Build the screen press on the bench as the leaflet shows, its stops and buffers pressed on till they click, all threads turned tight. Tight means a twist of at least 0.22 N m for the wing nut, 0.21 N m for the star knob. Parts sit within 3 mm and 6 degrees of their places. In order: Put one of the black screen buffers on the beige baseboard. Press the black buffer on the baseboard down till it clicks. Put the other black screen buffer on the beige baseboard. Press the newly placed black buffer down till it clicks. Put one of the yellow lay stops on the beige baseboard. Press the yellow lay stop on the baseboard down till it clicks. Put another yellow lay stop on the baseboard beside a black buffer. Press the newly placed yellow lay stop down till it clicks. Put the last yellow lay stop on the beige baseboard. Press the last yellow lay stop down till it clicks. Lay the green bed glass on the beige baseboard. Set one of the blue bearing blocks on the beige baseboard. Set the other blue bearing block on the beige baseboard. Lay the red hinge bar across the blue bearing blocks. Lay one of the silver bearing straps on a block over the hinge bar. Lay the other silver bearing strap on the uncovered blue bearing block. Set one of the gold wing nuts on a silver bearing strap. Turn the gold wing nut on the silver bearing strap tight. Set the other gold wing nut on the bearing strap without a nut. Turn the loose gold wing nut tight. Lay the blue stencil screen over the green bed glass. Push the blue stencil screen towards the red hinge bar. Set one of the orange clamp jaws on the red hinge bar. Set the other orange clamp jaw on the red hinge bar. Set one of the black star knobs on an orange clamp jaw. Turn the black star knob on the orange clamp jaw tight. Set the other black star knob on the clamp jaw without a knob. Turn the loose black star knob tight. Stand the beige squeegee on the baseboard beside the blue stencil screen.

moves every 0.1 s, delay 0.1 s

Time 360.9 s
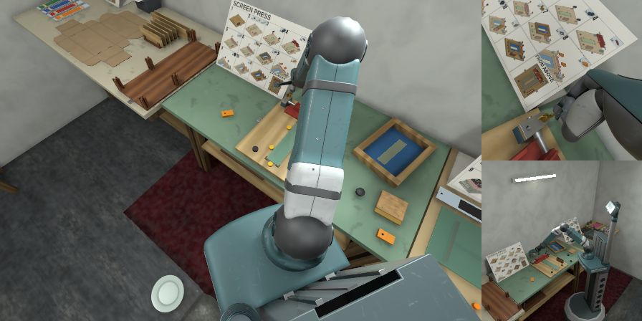C560 R556673440503599517518483597000t521544580i517550625m506543575e542563343

R500502498i500499500
R498505490i500498499
R496508486i500498500
R498514490i500501500
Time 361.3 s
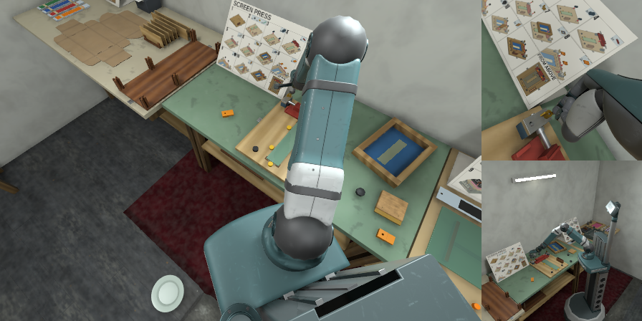C560 R556674438503599517518483597000t521544580i517547624m506543575e542563343

R500517496i500502501
R500512499i500500501
R500504500i500500501
hold
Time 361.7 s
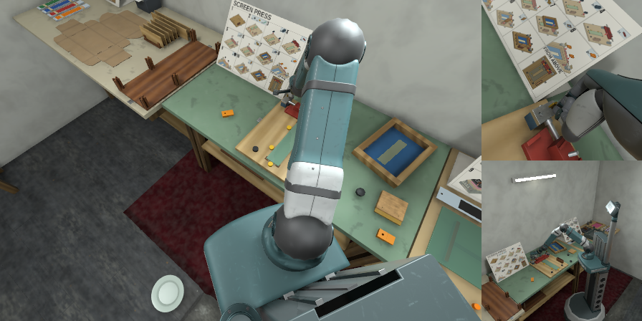C560 R555679436503599517518483597000t521544580i517548625m506543575e542564344

hold
R498502503500499500500i500499500
R495502504i500498499
R494502506500499500500i499500500
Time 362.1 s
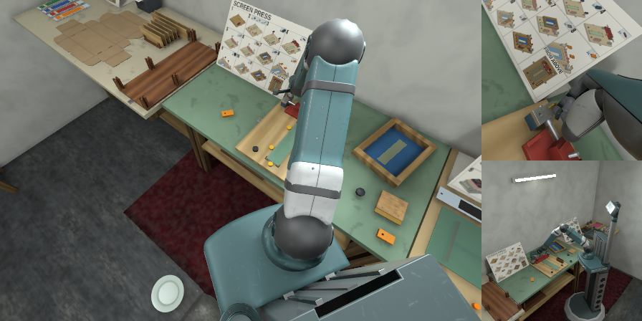C560 R555679437503599517518483597000t521544580i517547624m506543575e542564344

R492502508500498500500i500501500
R493502510i500502501
R494502512i499504502
R496502513i498508504
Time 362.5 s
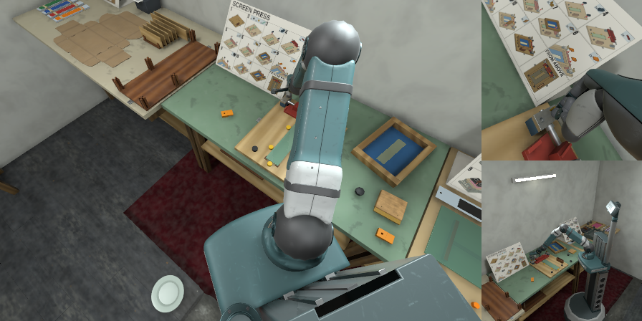C560 R553679439503599517516483597000t521544580i519538620m506543575e541566346

R498502512
R499502510i498513505
Ri497516506
Ri497518507
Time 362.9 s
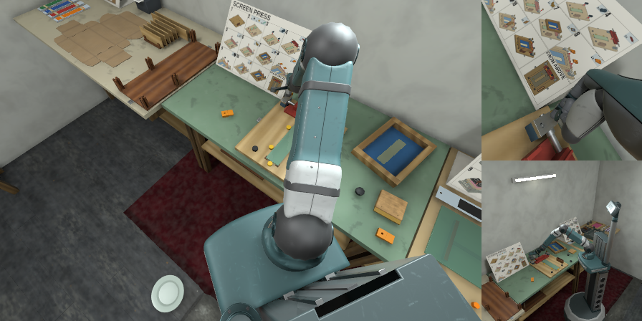C560 R553679441502599516516483597000t521542581i519536620m506543575e541567347

R499501508i497520507
R499501507i496521507
R499502501
R501501495i496522507
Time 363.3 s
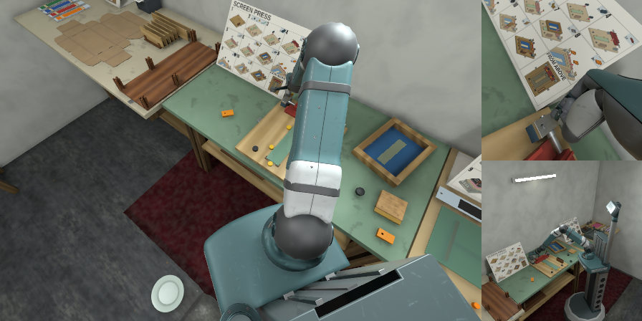C560 R552679441502599517516483597000t521543581i519537620m506543575e541567347

R501499494
R502495496500501500500i497521505
R504488500i497519504
R506483503i497518503
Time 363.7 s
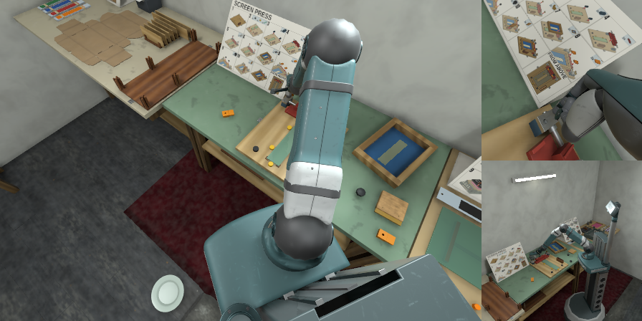C560 R553678437502599516516483597000t521544580i517548625m506543575e541565344

R509488508
R510495511500501500500i500501500
R506500507i501492498
R502500503i502490498
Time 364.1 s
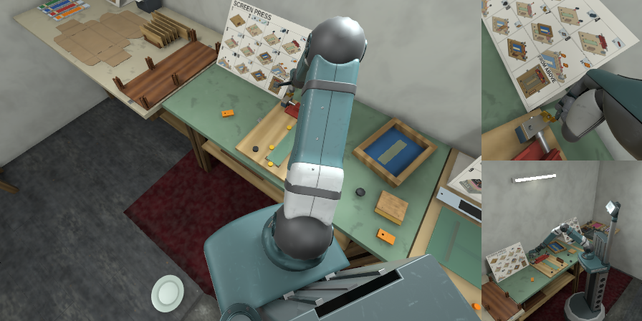C560 R556673440503599517517483597000t521544580i516557627m506543575e542563343

Ri501494498
R500501500
hold
Rt499501508i499509503m500500504
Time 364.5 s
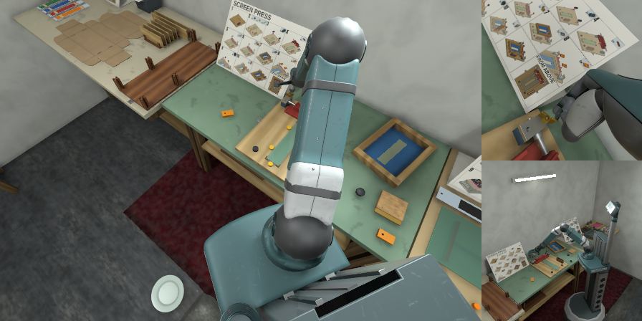C560 R556673441503599517517483597000t521544580i517548624m506543575e542563343

R499501500t498493527i500528505m499502520
R499501500t496470542i502542503m499523542
Rt495451535i504545498m500555545
Rt496452517i505533496m501553529
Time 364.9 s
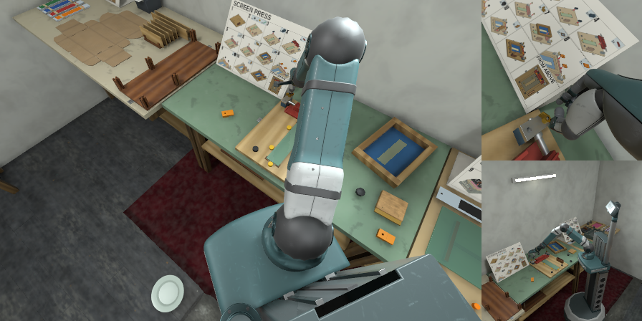C560 R556673441503599517517483597022t518530616i518580629m505553607e542563343

R501501500m501540509
Rt499486497i503509497m501519499
Ri504506498m501509499
Ri503505498
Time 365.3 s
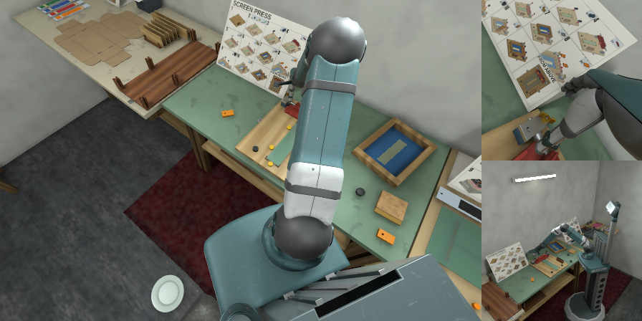C560 R556673441503599517517483597096t515489623i522604625m506604625e542563343

R500501500t500503501i502500500m500497500
R508495497500502500500t500517501i500484501m500488500
R519488492499503500500i499482502m500488500
R533485486499506500500t500513500i499486501m500488500
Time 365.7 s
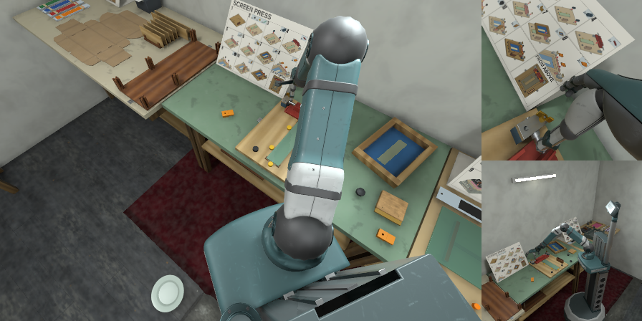C560 R558671440503599517519483597085t515498625i524597625m506598625e543563343

R544488482498508500500t500511500i500487500m500488500
R551493481498509501500t500514500i500488500m500488500
R553496479498510500500t500513500i500489500m500488500
R554498479498510500500t500504500i500495500m500489500
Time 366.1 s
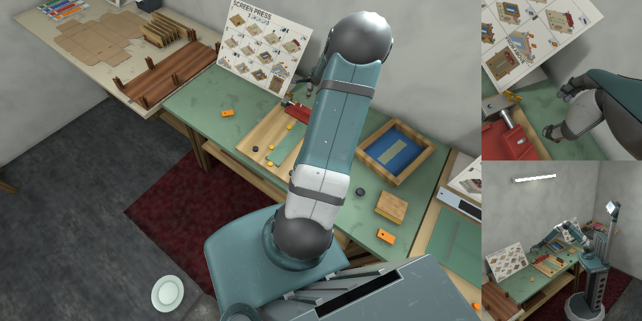C560 R576667433504599514530485594053t515514624i524580625m506584625e549558338

R554499478497510500500t500502500i500495500m500495500
R554501479497510501500t500502500m500495500
R555501479498510500500t500503500m500498500
R555503478498510500500t500503500i500498500m500497500
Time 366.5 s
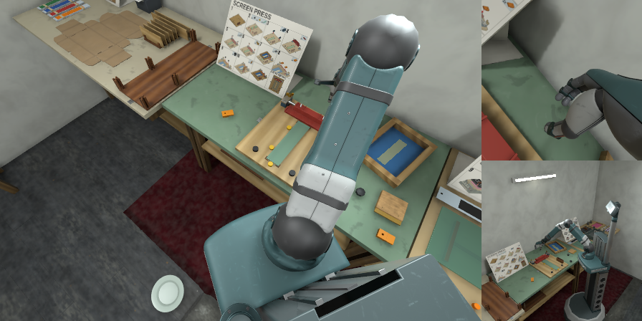C560 R597666424505599510543489589042t515518624i524575626m506575625e557558334

R555503478498510500500t500501500i500499500m500499500
R554504478498509501500
R554504478498509500500
R554505478498509501500
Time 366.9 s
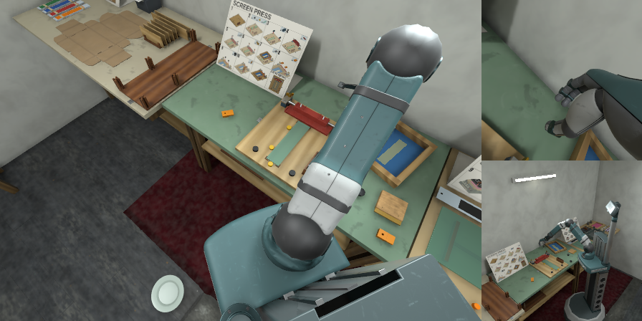C560 R620667415505600507555492583039t515519624i524573625m506573625e566560331

R554506478498509501500
R554507478499509501500
R554507478499509500500
R554508478499508501500
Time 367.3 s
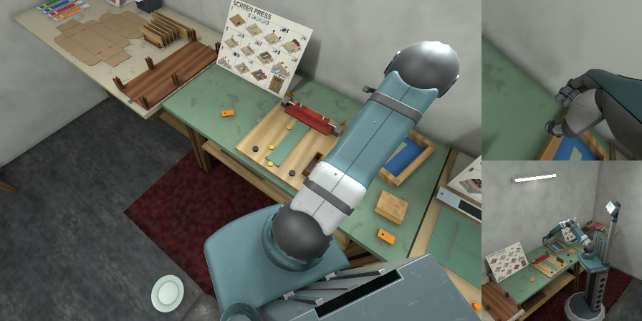C560 R641669406504600504566495575039t515519624i524573625m506573625e575565329

R554509478498508501500
R553510478499508501500
R553511478499508501500
R551514478499507501500
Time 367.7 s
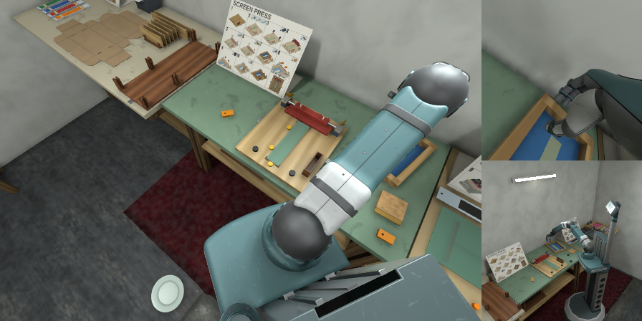C560 R663673398502600501574498567039t515519624i524573625m506573625e586573326

R549517479499506501500
R539518483499505500500
R527519488500503500500
R514514494500502500500
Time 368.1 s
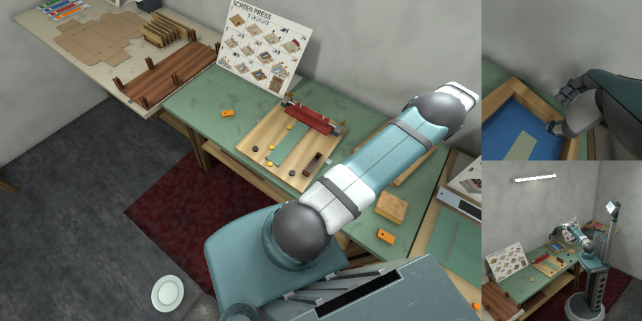C560 R681679390500600499580500560039t515519624i524573625m506573625e595587324

R506507497
hold
hold
R498506505500499499500
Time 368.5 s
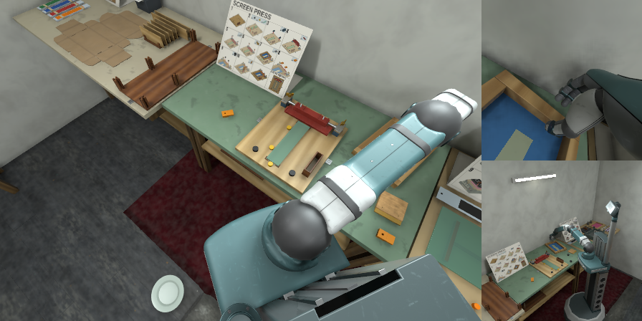C560 R683682389500600499581500559039t515519624i524573625m506573625e597592324

R496512510500498499500
R496516510500498499500
R498517506
R499515503
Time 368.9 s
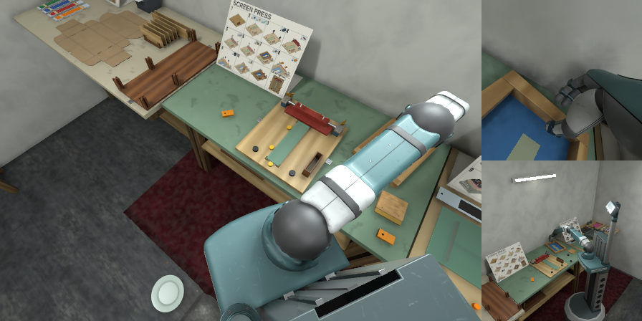C560 R682686392501600499579500561039t515519624i524573625m506573625e597595325

R499513501
R499508500
R500504500
hold
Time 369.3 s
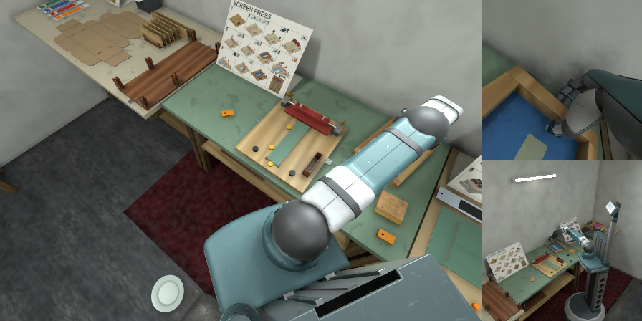C560 R682691393501600499579499561039t515519624i524573625m506573625e598599326

hold
Rt500505500i500495500m500495500
hold
Rt500505500i500494500m500495500
Rt500505500i500494500m500495500
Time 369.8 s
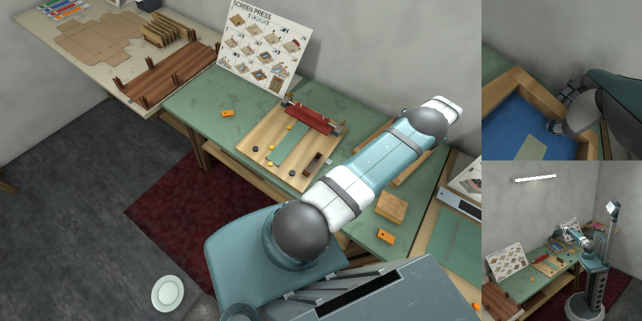C560 R682691393501600499579499561032t515523624i524570626m506570625e598599326

Rt500504500i500494500m500495500
Rt500504500i500494500m500495500
Rt500505500i500494500m500495500
Rt500501500i500498500m500499500
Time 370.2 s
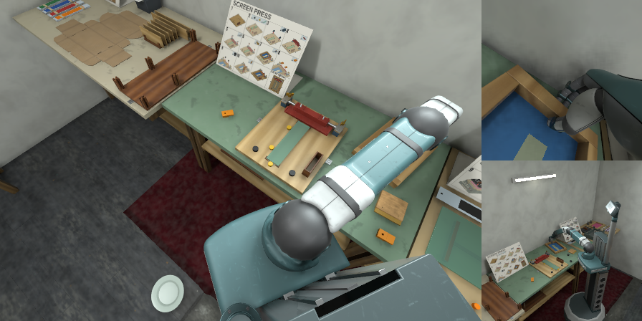C560 R682690393502600499579499561022t515527625i524564626m506564625e598599326

Rt501512497i499494498m500495498
Rt502523492i498488495m499490495
Rt503531487i497484493m499486493
Ri497484494
Rt503530488i497483494m499485494
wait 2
R500496500
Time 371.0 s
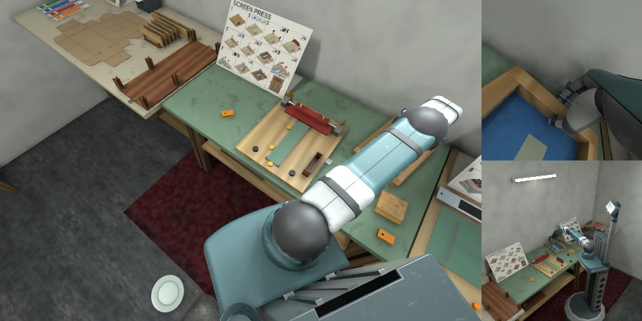C560 R682691393502600499579499561018t515529624i524562625m506562625e598599326

R500492500
R500487500
R499485500
R500479500
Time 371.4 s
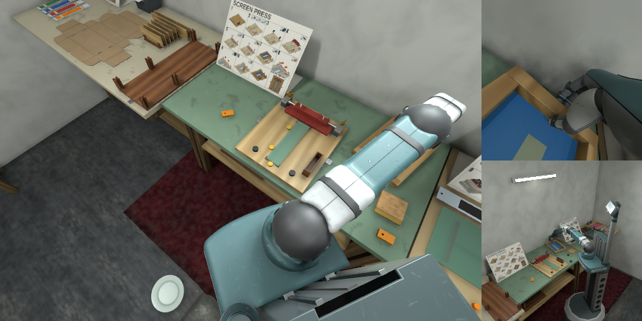C560 R682687393502600499579499561018t515529624i524562625m505562625e597597326

R500475500
R500473500
R499473499t503532487m500488495
R500475499
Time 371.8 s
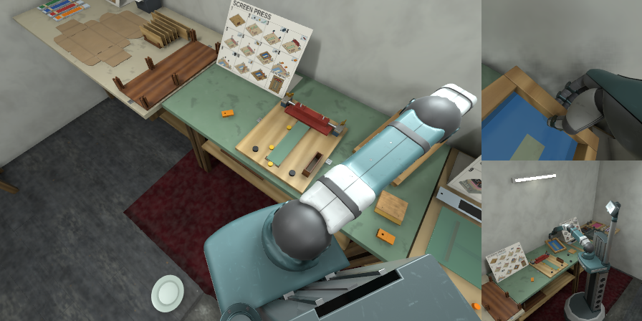C560 R682677393502600500579498561018t515527625i524560625m505560624e596590325

R500478499
R500487500
R499495500499500502500i498486495m500490496
hold
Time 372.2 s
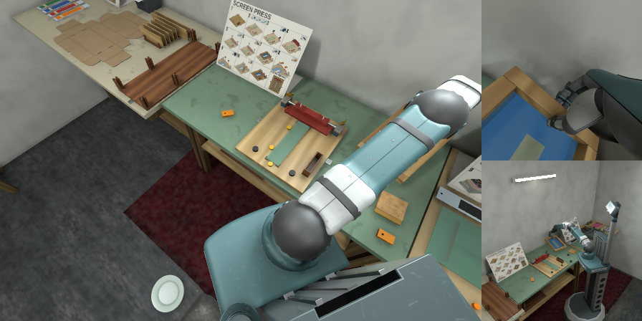C560 R682669393502600500579498561018t515527625i524560625m506560624e595585324

hold
hold
hold
hold
hold
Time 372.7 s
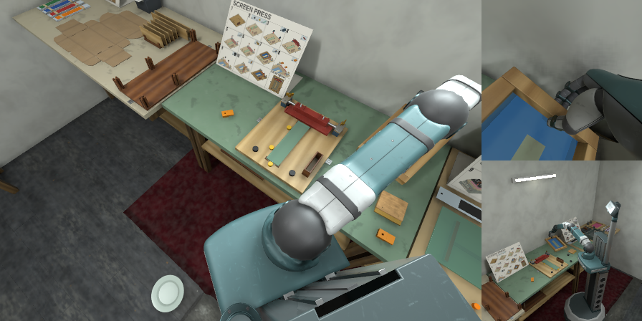C560 R682669393502600499579499561018t515527625i525560625m507560624e595585324

R499500499499500501500
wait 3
R494493495
R487485489
R475476481499500501500
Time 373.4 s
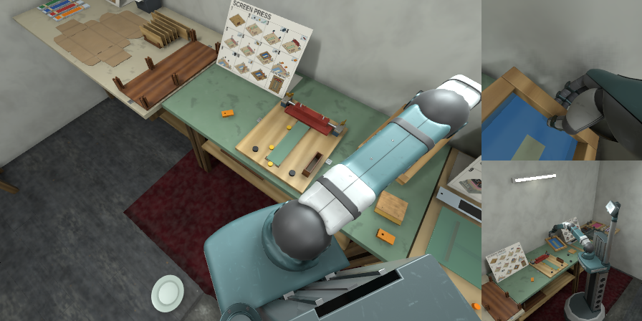C560 R681669392501600499579499561018t515527625i525560625m507560624e594584323

R465474473
R459473469
R458473468
R458474467
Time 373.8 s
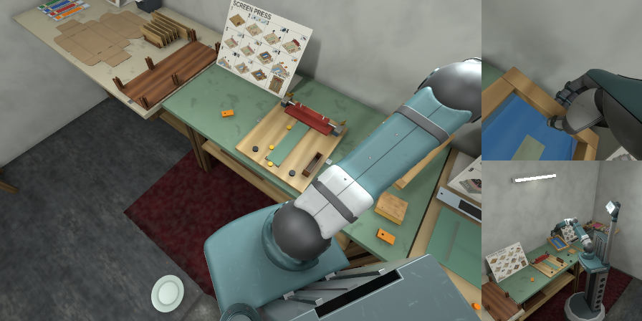C560 R669659382502600499579499561018t515527625i525560625m507561624e585563317

R458475467t504534486i497487495
R459477468
R461480470
R468486475
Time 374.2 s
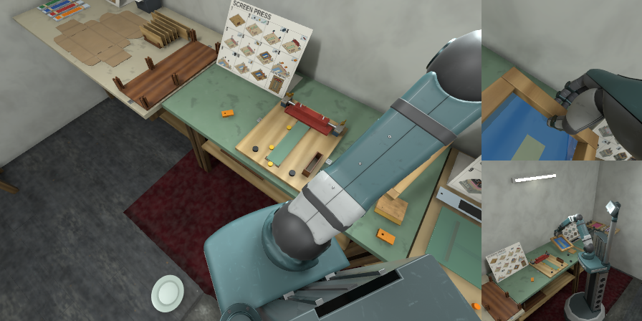C560 R651648369502600500579498561018t515527625i525560625m507561624e571546306

R477492482
R488497490
hold
hold
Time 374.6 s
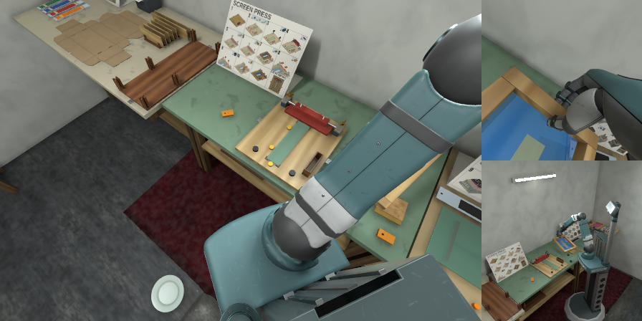C560 R641644361502600499579499561018t515527625i525560625m507561624e563539300

Rm499491497
hold
hold
R499500500 B500500504
B500500518
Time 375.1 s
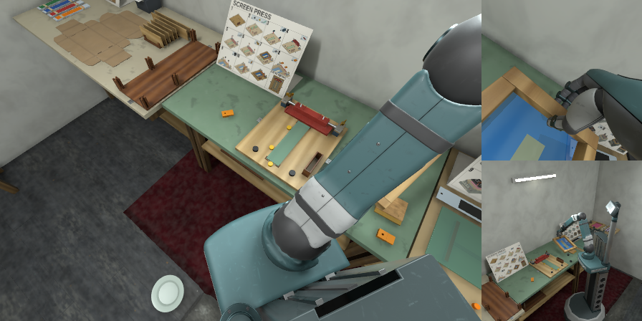C560 R641644361502600499579500561018t515527625i524560625m506561624e563539300

R499500501 B500500537
B500500553
B500500560
R499500500 B500500560
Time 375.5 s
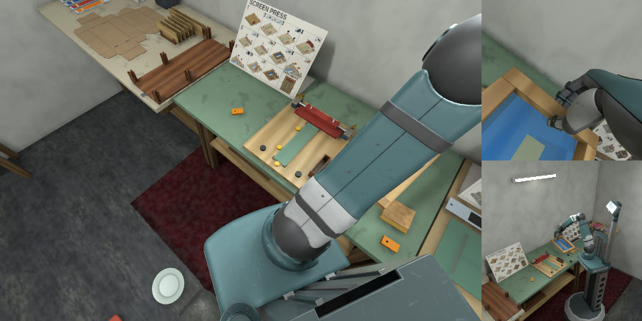C560 R641644361501600499579500561018t515527625i524560625m506561624e563539300

B500500552
R500500500 B500500536
B500500516
R501501499
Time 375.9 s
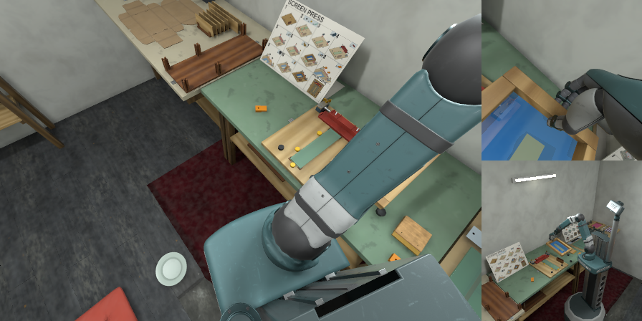C560 R641644361502600499579500561018t516527625i524560625m506561624e563539300

hold
hold
hold
B501500500
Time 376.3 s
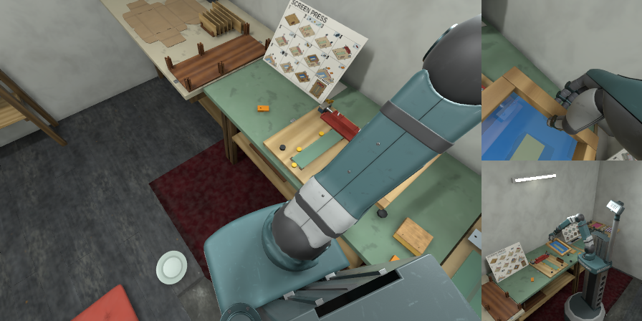C560 R641644361502600499579500561018t516527625i524560625m506561624e563539300

B508500500
B520500501
B535500500
B547500500
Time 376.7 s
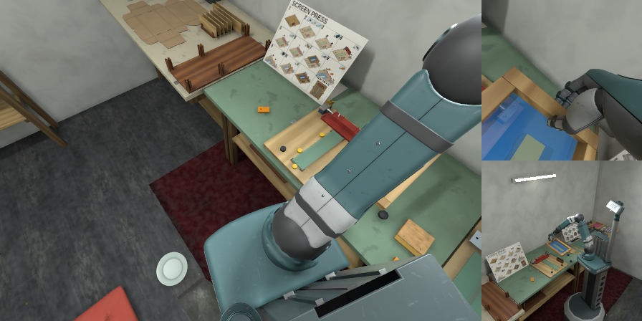C560 R641644362501600499579499561018t515527625i524560625m506561624e562539301

B557500500
B562500501
B563500500
B559500500
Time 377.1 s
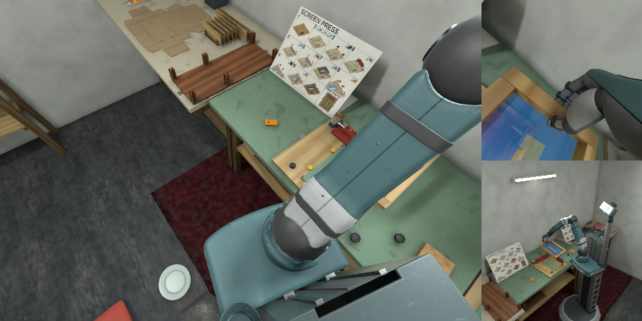C560 R641644361502600499579500561018t515527625i524560625m506561624e563539300

B553500500
B542500500
B529500500
Rt504535485i497487496 B514500500
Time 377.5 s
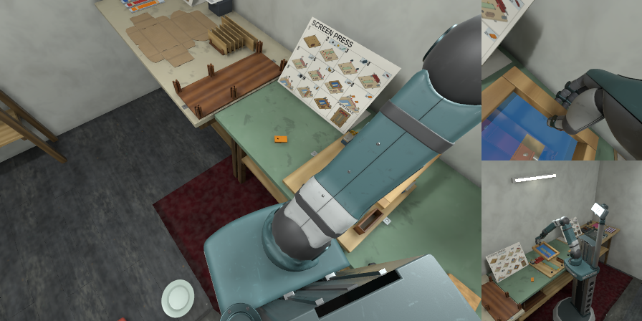C560 R641644361502600499579500561018t515527625i524560625m506561624e563539299

B504500496
B499500486
B499500474
R500500500 B500500462
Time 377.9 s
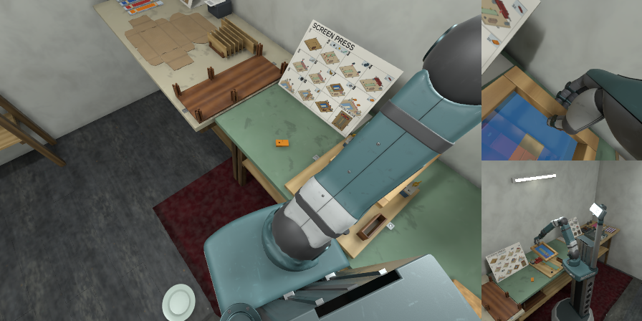C560 R641644361502600499579500561018t516528625i524561625m506561624e563539300

B500500451
R501500499 B500500441
B500500433
B500500427
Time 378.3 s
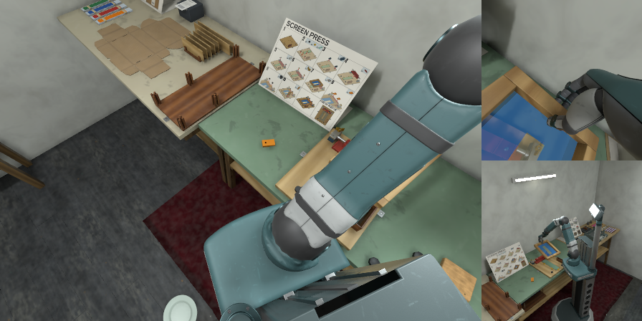C560 R641644361502600499579500561019t516528625i524561625m506561624e563539300

R500500500499500501500 B500500422
B500500419
B500500418
R500500499 B500500419
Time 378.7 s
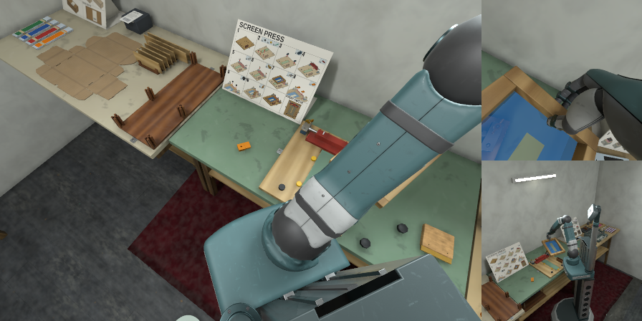C560 R641644361501600499579500561019t516528625i524561625m506561624e563539300

B500500422
B500500427
B500500433
Rt503534485m500491498 B500500442
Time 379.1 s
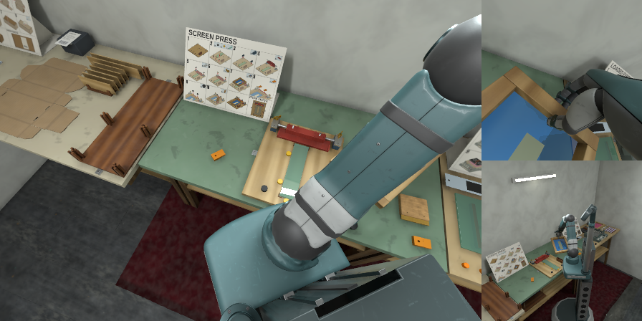C560 R641644361501600499579500561019t516528625i524561625m506561624e563539300

B500500451
R500501500 B500500462
R499501500 B500500473
R499500500 B500500485
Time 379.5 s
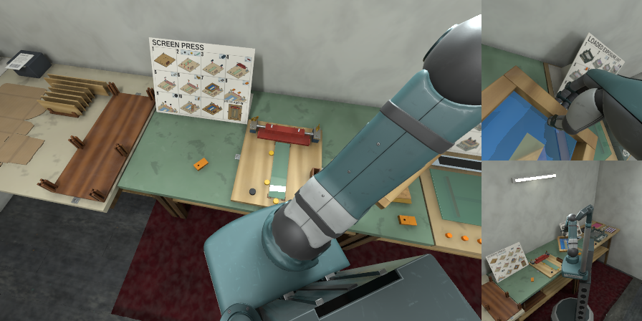C560 R641644361501600499579500561019t515528625i524562626m507562626e563539300

R499500500i497485494m499489495
hold
hold
hold
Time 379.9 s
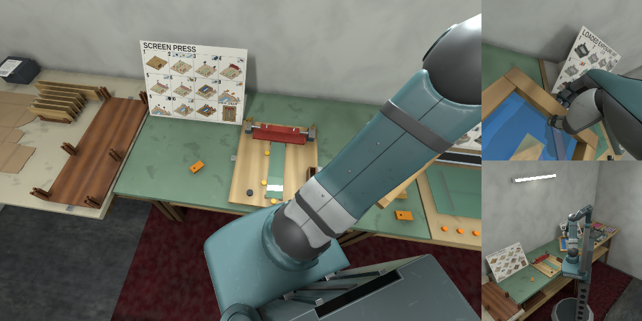C560 R641644361501600499579500561019t515528625i523562625m507562625e563539300

R492489501499499501500t503534485i498485495m499490497
R481478504499498501500
R465477507500495501500
R453484508500493501500
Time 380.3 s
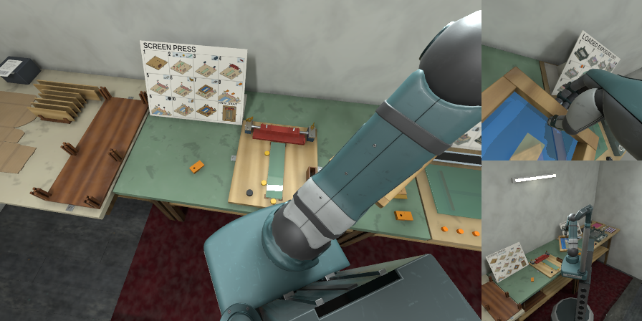C560 R637640362501600499578500562019t515528624i523562625m506562625e559537298

R447492510500492502500
R446498511500492502500
R445503512499491503500
R444505512499490503500
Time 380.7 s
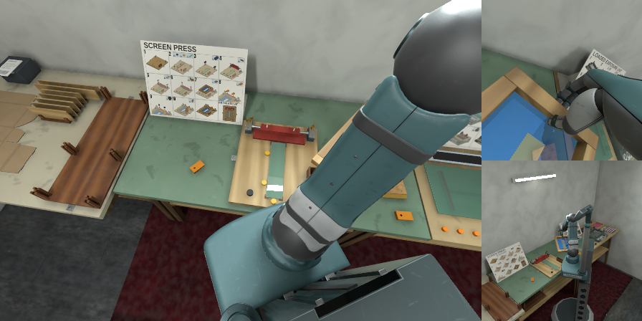C560 R618635365501600500571499570019t515528624i523562625m506562625e548532293

R443507513500489502500
R443509512500489502500
R443511512500489503500
R444513513500488503500
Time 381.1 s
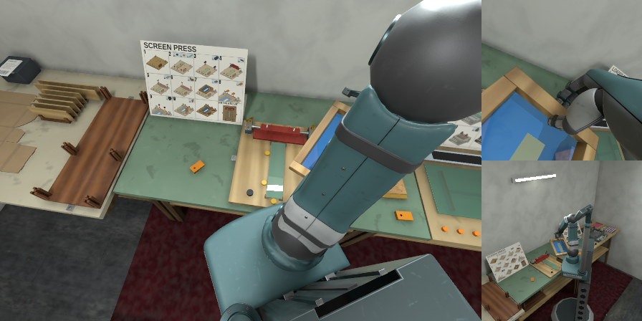C560 R595638370500600501560499580019t515528624i523562625m506562625e540531290

R444515513500488502500
R444516512499487502500
R443518512499487503500
R444520512499487503500
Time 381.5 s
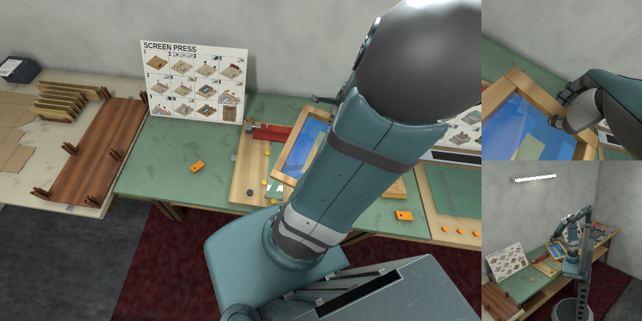C560 R574644374499600501545499589019t515528624i523562625m506562625e537530290

R445523512500487503500
R447525512500487502500
R451530510499488502500
R456532509499490502500
